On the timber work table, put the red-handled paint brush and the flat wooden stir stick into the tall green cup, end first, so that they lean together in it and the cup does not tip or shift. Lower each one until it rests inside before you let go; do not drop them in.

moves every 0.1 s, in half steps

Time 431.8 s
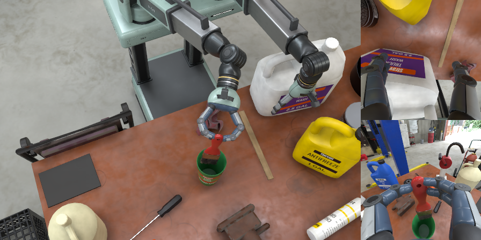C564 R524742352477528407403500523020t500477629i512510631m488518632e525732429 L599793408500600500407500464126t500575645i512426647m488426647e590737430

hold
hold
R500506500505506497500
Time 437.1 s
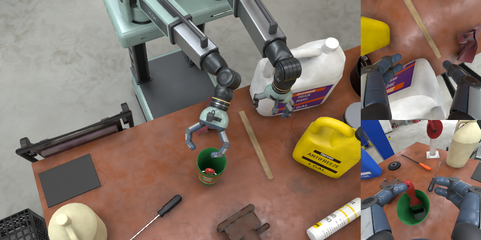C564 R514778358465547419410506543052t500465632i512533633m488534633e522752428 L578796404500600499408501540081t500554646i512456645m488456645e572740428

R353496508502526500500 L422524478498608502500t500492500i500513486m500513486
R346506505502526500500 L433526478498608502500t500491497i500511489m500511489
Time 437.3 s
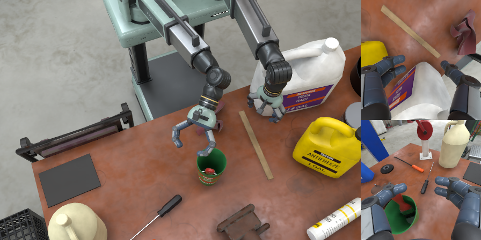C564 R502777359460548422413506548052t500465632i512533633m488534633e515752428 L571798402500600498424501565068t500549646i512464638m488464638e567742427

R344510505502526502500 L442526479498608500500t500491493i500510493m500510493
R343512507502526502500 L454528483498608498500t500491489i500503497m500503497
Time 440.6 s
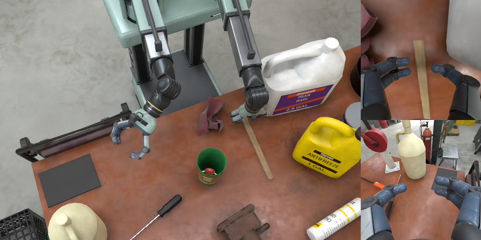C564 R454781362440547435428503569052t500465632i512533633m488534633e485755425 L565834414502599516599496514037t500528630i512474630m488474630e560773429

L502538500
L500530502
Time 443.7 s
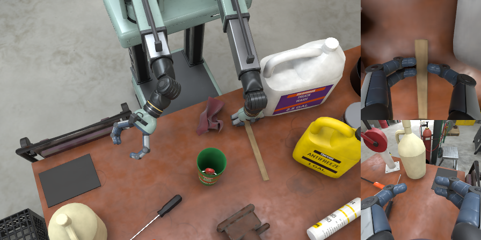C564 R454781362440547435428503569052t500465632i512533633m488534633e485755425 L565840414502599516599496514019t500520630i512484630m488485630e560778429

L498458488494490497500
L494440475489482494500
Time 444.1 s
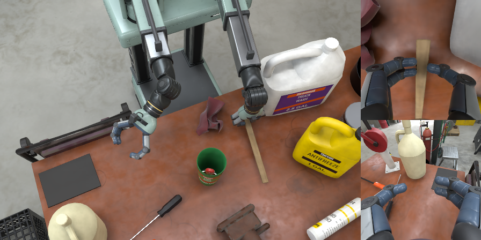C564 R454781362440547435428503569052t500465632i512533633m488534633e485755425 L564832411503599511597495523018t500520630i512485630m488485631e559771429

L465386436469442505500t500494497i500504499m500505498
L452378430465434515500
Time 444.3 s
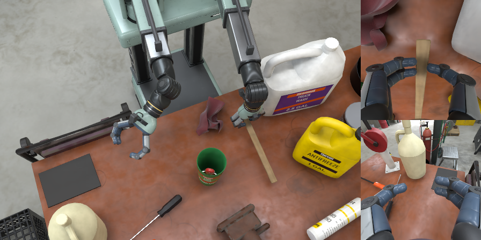C564 R454781362440547435428503569052t500465632i512533633m488534633e485755425 L562823405501600504593497537018t500520630i512485630m488485631e558763428

L440374426464430527500
L434372427464428537500
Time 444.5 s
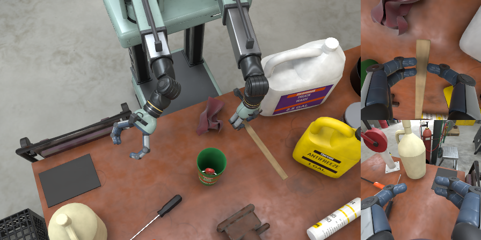C564 R454781362440547435428503569052t500465632i512533633m488534633e485755425 L557813399496600493584507554018t500520630i512485630m488485631e556755428

L430372429467430548500
L429372433470432554500
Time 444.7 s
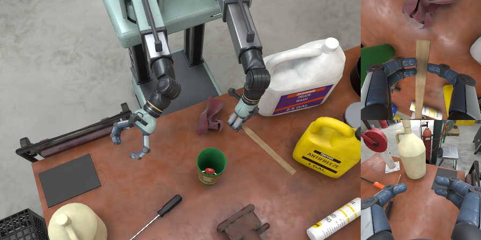C564 R454781362440547435428503569052t500465632i512533633m488534633e485755425 L551803393487598482570522568018t500520630i512485630m488485631e556748429

L429372435471434560500
L433370437472436565500
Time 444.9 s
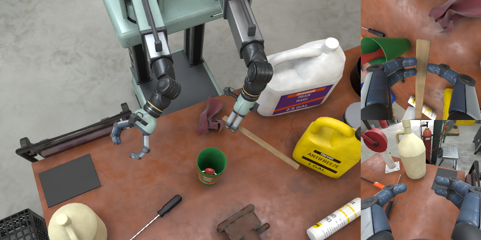C564 R454781362440547435428503569052t500465632i512533633m488534633e485755425 L545793388477593471552537577018t500520630i512485630m488485631e556742429

L437366438475438569500
L442364441477440571500
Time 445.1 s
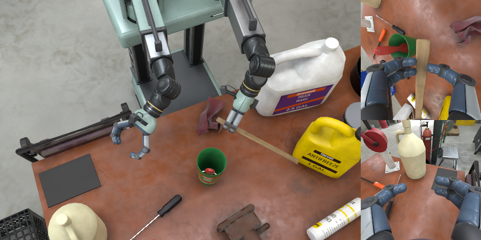C564 R454781362440547435428503569052t500465632i512533633m488534633e485755425 L539783382466585460531550581018t500520630i512485630m488485631e557737431

L448360442479440574500
L454360443481442574500
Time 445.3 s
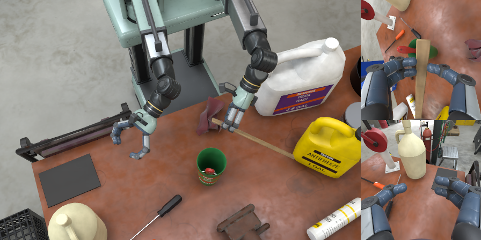C564 R454781362440547435428503569052t500465632i512533633m488534633e485755425 L535772377458575449506558581018t500520630i512485630m488485631e557733432

L460360443484444577500
L464362444486446579500
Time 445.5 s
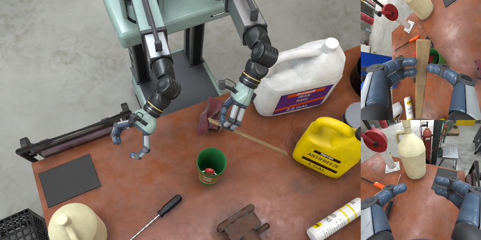C564 R454781362440547435428503569052t500465632i512533633m488534633e485755425 L531760372453564439481561577018t500520630i512485630m488485631e557729433

L470368447486448581500m500506497
L475376448488448583500
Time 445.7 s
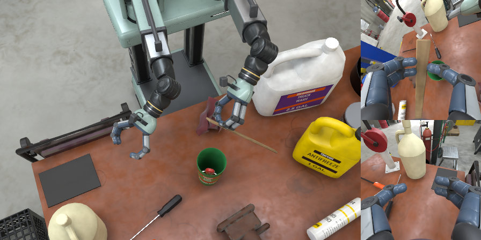C564 R454781362440547435428503569052t500465632i512533633m488534633e485755425 L528749367450551430457556571018t500520630i512485630m488485631e556726434

L481386451489452585500
L485398451491454588500
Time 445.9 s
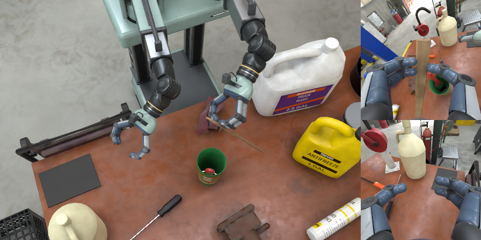C564 R454781362440547435428503569052t500465632i512533633m488534633e485755425 L526739363451537421436546562018t500520630i512485630m488485631e554725434

L489418454493460588500
L492436458496466582500
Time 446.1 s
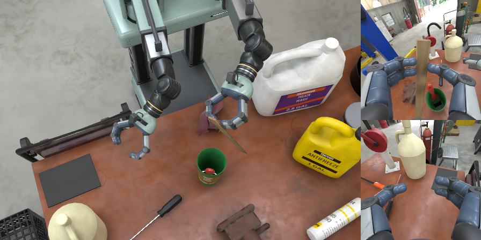C564 R454781362440547435428503569052t500465632i512533633m488534633e485755425 L525733360452527416423534555018t500520630i512485630m488485631e552725434

L497456469498474568500
L499472478498482552500
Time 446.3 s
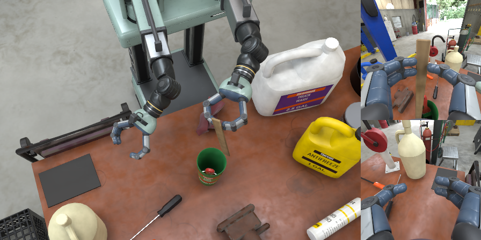C564 R454781362440547435428503569052t500465632i512533633m488534633e485755425 L525727356456514411412512546018t500520630i512485630m488485631e550727434

L500484488499488534500
L499492492499494520500
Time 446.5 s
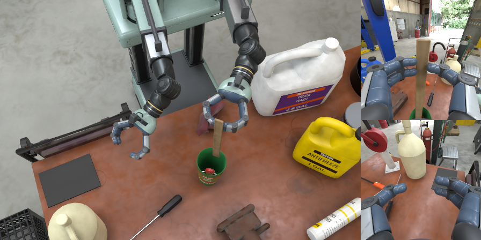C564 R454781362440547435428503569052t500465632i512533633m488534633e485755425 L525726355458510410410503543018t500520630i512485630m488485631e549728433

hold
hold
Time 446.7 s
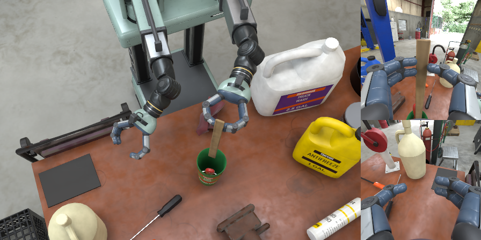C564 R454781362440547435428503569052t500465632i512533633m488534633e485755425 L525725354459507409409498541018t500520630i512485630m488485631e549729433

hold
hold
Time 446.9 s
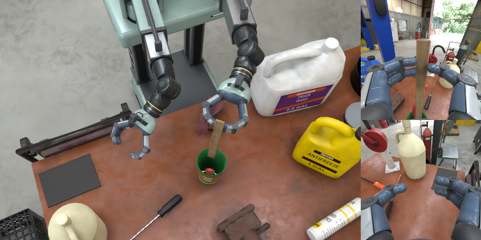C564 R454781362440547435428503569052t500465632i512533633m488534633e485755425 L525725354459507409409498541018t500520630i512485630m488485631e548729433

L500510502502498498500
L500526502504496499500
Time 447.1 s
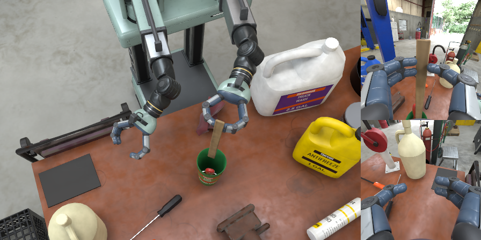C564 R454781362440547435428503569052t500465632i512533633m488534633e485755425 L525726354459508409409498541018t500520630i512485630m488485631e548729433

L500548500509496497500
L500568498511496496500
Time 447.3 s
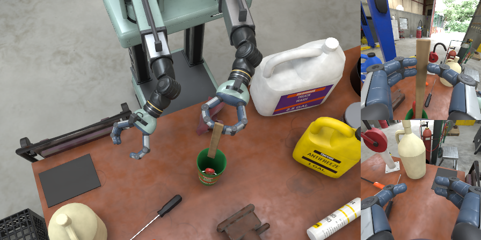C564 R454781362440547435428503569052t500465632i512533633m488534633e485755425 L525730354460510409408497539018t500520630i512485630m488485631e548731433

L501588494511498496500
L499602492510498498500
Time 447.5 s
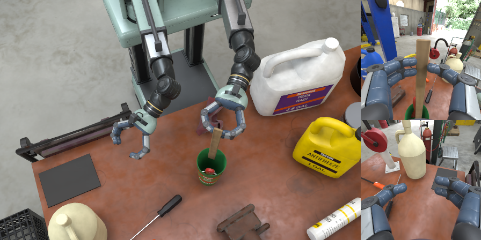C564 R454781362440547435428503569052t500465632i512533633m488534633e485755425 L525736353461512409408498539018t500520630i512485630m488485631e547734433

L497612491509498497500
L498618490
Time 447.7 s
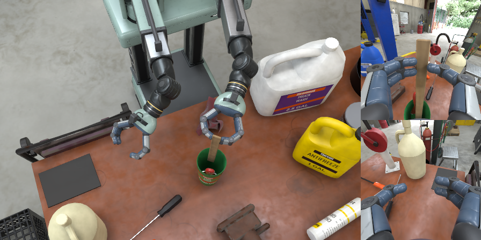C564 R454781362440547435428503569052t500465632i512533633m488534633e485755425 L524747352462515409408497538018t500520630i512485630m488485631e547741433

L498618490507500497500
L498616490506500499500
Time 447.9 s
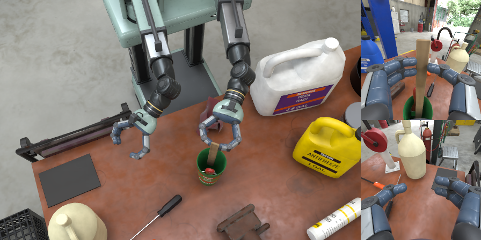C564 R454781362440547435428503569052t500465632i512533633m488534633e485755425 L524756351462517409408497538018t500520630i512485630m488485631e546748432

L498604490506500499500
L498592490506500499500
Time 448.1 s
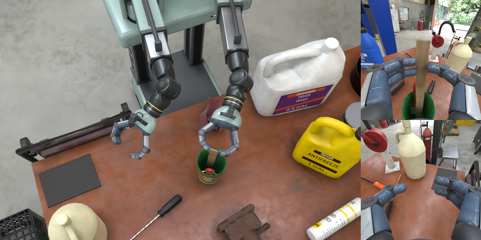C564 R454781362440547435428503569052t500465632i512533633m488534633e485755425 L524765350462518409408497538018t500520630i512485630m488485631e546755431

L498576490506500499500
L498562488507500497500
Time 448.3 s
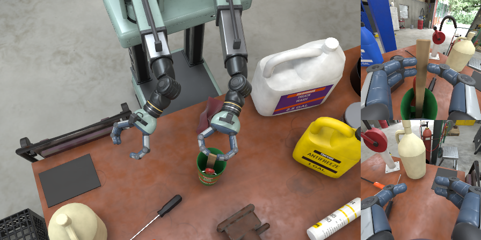C564 R454781362440547435428503569052t500465632i512533633m488534633e485755425 L524771349462520410408496538018t500520630i512485630m488485631e546760430

L498548488506500499500
L498538490506500499500
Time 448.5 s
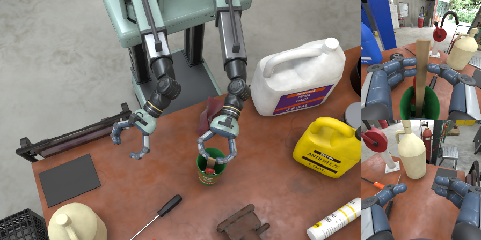C564 R454781362440547435428503569052t500465632i512533633m488534633e485755425 L523775348462522410408496538018t500520630i512485630m488485631e546762429

L499528492
L499522494504500499500
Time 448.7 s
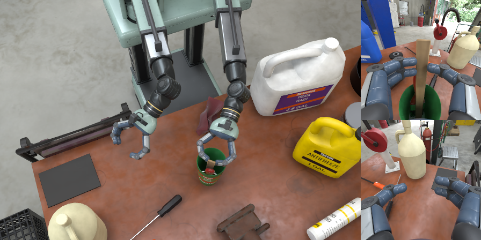C564 R454781362440547435428503569052t500465632i512533633m488534633e485755425 L523778348462523410408496538018t500520630i512485630m488485631e546764428

hold
hold
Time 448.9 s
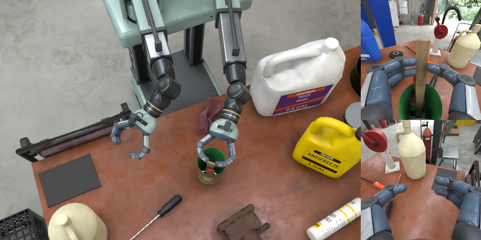C564 R454781362440547435428503569052t500465632i512533633m488534633e485755425 L523779347462524411408496538018t500520630i512485630m488485631e546765427

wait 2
Lt500497498i500502499m500503498
Lt500500499i500501500m500501500
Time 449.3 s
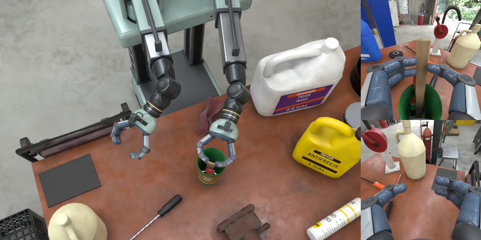C564 R454781362440547435428503569052t500465632i512533633m488534633e485755425 L523779347462524411408496538018t500520630i512485630m488485631e545765427

Lt500502500i500498500m500498500
Lt500504500i500495500m500495500
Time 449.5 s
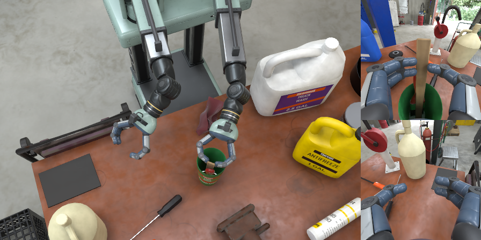C564 R454781362440547435428503569052t500465632i512533633m488534633e485755425 L523779347462524411408496538019t500521630i512485631m488485631e545765427

Lt500510501i500488500m500488500
Lt500515503i500482503m500482503
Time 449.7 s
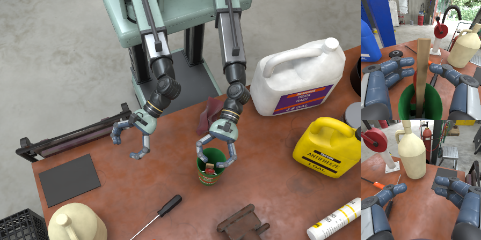C564 R454781362440547435428503569052t500465632i512533633m488534633e485755425 L523779347462524411408496538032t500527631i512478631m488478631e545765427

Lt500512503
hold
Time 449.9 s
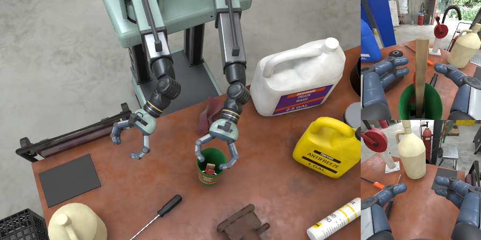C564 R454781362440547435428503569052t500465632i512533633m488534633e485755425 L523779347462524411408496538050t500535633i512468633m488468634e545765427

Lt500502500
hold
L501496504
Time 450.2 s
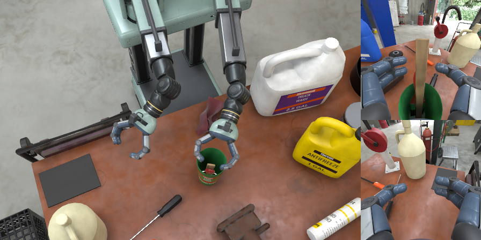C564 R454781362440547435428503569052t500465632i512533633m488534633e485755425 L523779347462524411408496538053t500536633i512466633m488466634e545765427

L506490513
L512482528
